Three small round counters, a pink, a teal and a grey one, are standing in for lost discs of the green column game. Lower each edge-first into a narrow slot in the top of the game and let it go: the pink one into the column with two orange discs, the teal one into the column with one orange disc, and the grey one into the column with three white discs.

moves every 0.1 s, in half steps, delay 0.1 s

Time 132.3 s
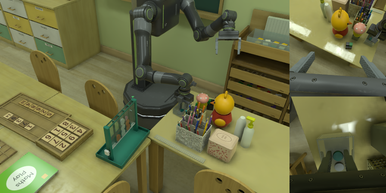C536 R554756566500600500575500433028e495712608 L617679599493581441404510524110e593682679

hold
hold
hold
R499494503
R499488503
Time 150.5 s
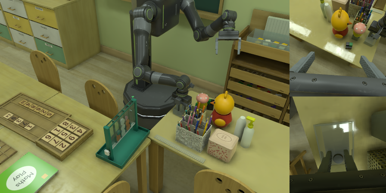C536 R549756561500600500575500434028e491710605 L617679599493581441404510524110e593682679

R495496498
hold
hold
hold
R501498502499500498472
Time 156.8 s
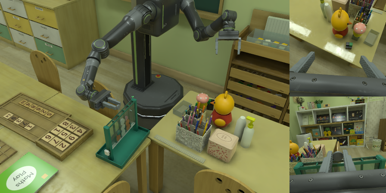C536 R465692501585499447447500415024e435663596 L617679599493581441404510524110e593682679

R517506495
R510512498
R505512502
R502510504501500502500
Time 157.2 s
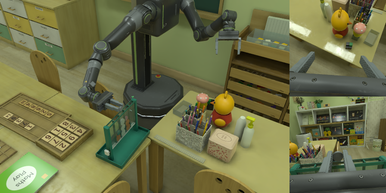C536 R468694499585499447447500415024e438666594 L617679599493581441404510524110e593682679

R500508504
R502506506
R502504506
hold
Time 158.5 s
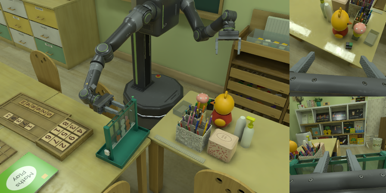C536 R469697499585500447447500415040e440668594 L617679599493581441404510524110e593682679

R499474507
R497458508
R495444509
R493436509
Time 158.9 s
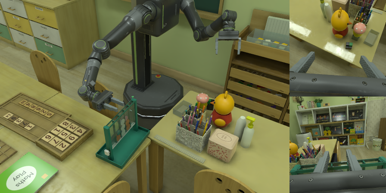C536 R468691500585500447447500415040e436664595 L617679599493581441404510524110e593682679

R493432509
R493428509497500499500
R491424510
R492426512
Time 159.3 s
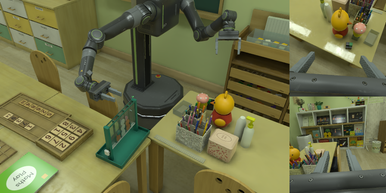C536 R466677501585500447447500415040e430648596 L617679599493581441404510524110e593682679

R494434511
R494446511
R495460509
R499474507
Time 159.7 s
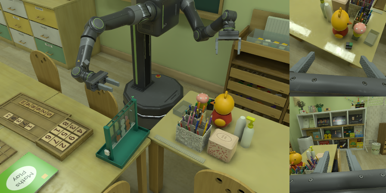C536 R464664502585500447447499415040e431631595 L617679599493581441404510524110e593682679

hold
hold
hold
hold
hold
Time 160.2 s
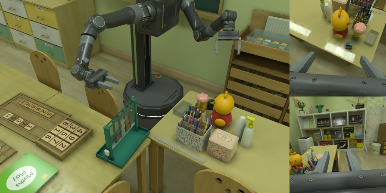C536 R464662502585500447447500415040e433627594 L617679599493581441404510524110e593682679

R501494508
R499494509
hold
hold
hold
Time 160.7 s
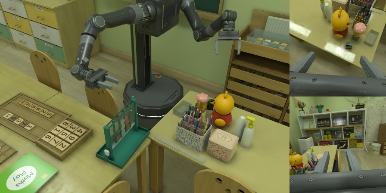C536 R464662502585500447447500415040e433626594 L617679599493581441404510524110e593682679

hold
hold
hold
hold
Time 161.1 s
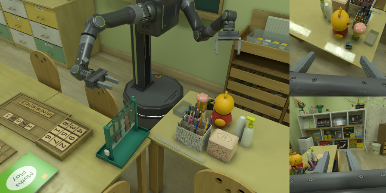C536 R464662502585500447447500415040e433626594 L617679599493581441404510524110e593682679

hold
hold
hold
hold
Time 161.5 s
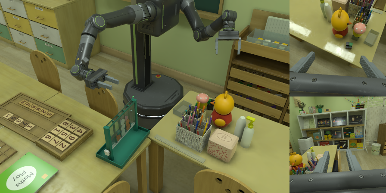C536 R464662502585500447447500415040e433626594 L617679599493581441404510524110e593682679

done
